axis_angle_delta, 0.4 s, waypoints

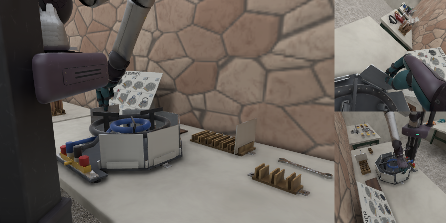R 553 109 967, 8 2 -100, 59 80 7, 0, tips 16 40 124, 24 52 126, 6 53 125, -10 43 56, -22 42 51. Base. Camera -470 -367 1189, 96 20 -22, 20 -98 -2

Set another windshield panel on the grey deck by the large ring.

position: 0.0 0.0 -1.3; rotation: -0.72 -0.68 0.15 0.4; gripper: 0.0; thumb: 0.4 1.7 -0.7; index: -0.3 -1.1 -0.5; middle: 0.0 -0.7 -0.3; ring: 0.0 0.0 0.0; little: 0.1 -0.1 0.0
base: 0.0 0.0 0.0
